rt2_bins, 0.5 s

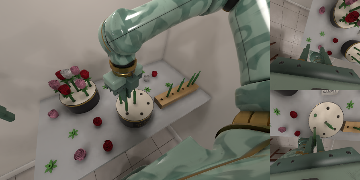R 371 -115 216, 1 2 -100, 29 -96 -1, 11. L 410 210 274, 6 1 -100, 13 -99 0, 34. Base. Camera 160 -37 508, 57 -31 -76, -48 -88 0

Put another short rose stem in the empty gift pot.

0 129 128 76 126 129 128 237 128 128 128 128 128 128 175 128 128 128
